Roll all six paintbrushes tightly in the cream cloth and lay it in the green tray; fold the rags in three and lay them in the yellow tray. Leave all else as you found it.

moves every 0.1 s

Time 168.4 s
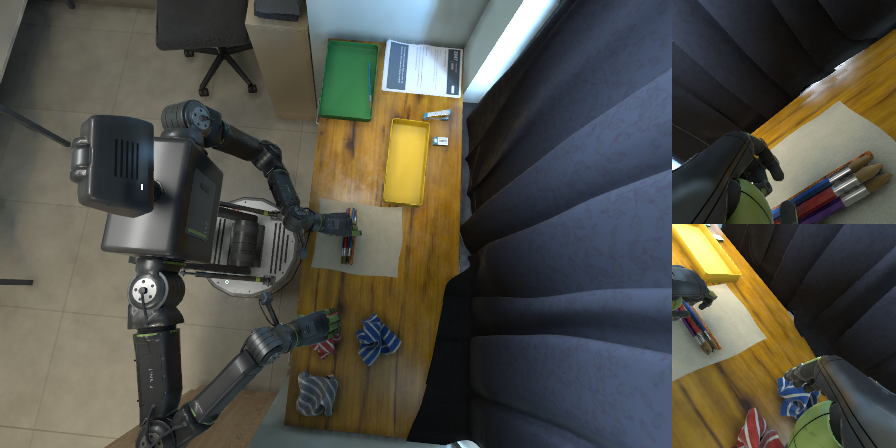C579 R486742231500600500596500527096t515488623i521606624m504606625r487607622l472604602e407701173 L510781298535594498406535505013t518473606i518434607m506456574r490460566l478461559e439772365

L502479529500500503500t499504500
L503486542500500504500t499506501i499494500
L503492547500499504500t500504500
L503496547500499504500t499506500i499495500
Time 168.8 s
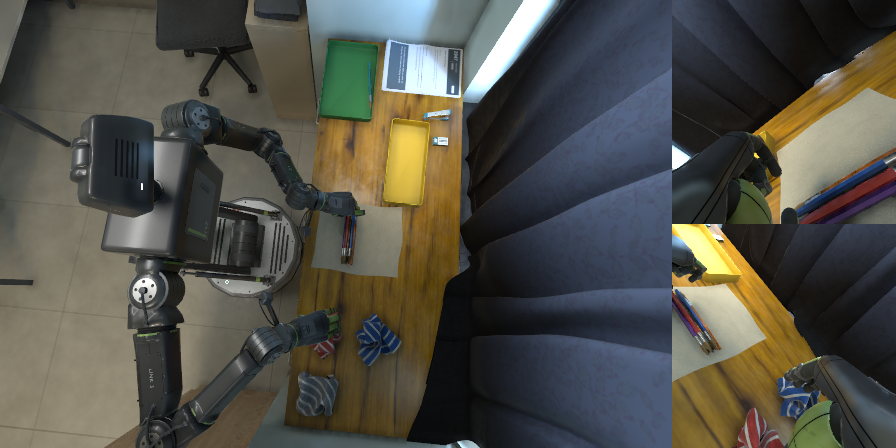C579 R486742232500600500596500527096t515488623i521606624m504606625r487607622l472604602e407701173 L511776316529596499404529505022t517479607i517427608m506456574r490460566l478461559e440770376

L503497546500500504500e495492537
L503497547500500504500t499505500i499495500e495489539
L503497547500499504500t500503501
L503497547500499504500t499505504i499494505
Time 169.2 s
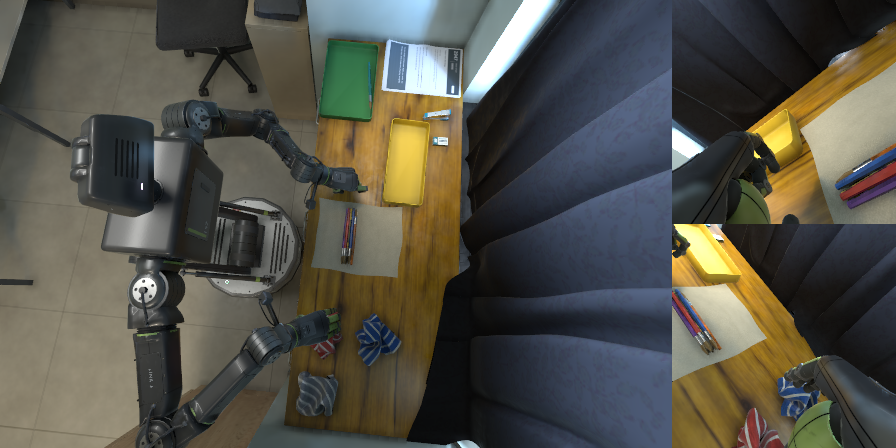C579 R486742231500600500596500527096t515488623i521606624m504606625r487607622l472604602e407701173 L513776335523597499403523504030t516484607i516422608m506456574r490460566l478461559e437766392

L503497547500500503500
L503497547500500503500t499506507i499496507
L503497546500500504500i500497505
L503497547501499504500t500505508i500497507
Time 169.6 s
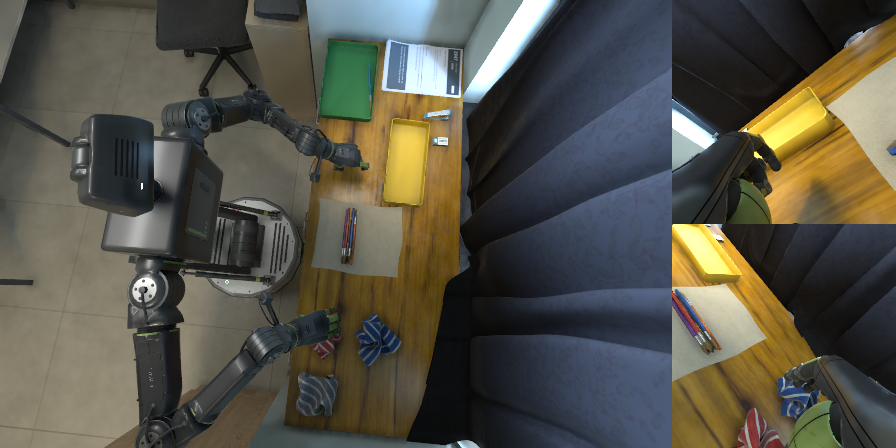C579 R486742231500600500596500527096t515488623i521606624m504606625r487607622l472604602e407701173 L514775355518598499402518504040t515491615i515416616m506456574r490460566l478461559e431760406

L503498547501499504500i500496505
L503497547500499504500t500503506i500497507e488477530
L503497546500500504500t503503505
L503497546500500503500t499505504i500495504
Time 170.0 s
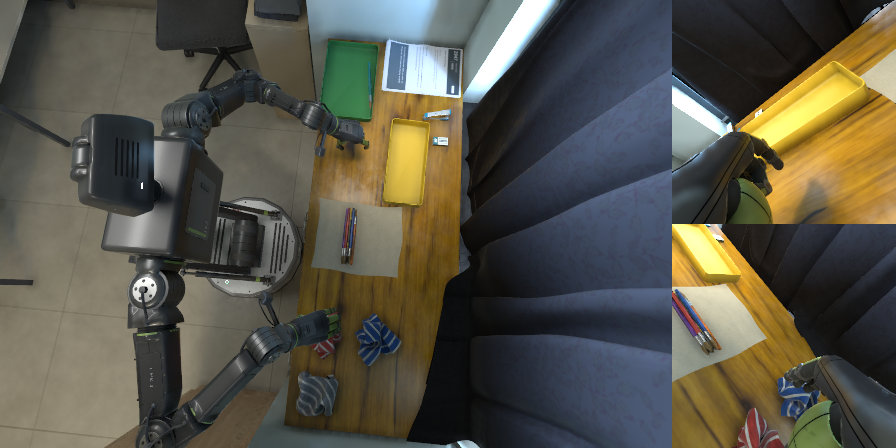C579 R486742232500600500596500527096t515488623i521606624m504606625r487607622l472604602e407701173 L515774373513599500401513504046t515495622i515412624m506456574r490460566l478461559e426751419

L503497546500500503500t501503503
L503497547500499504500t501506501i500494501
L503497546500499504500
L503497546500500504500t499507500i500495500
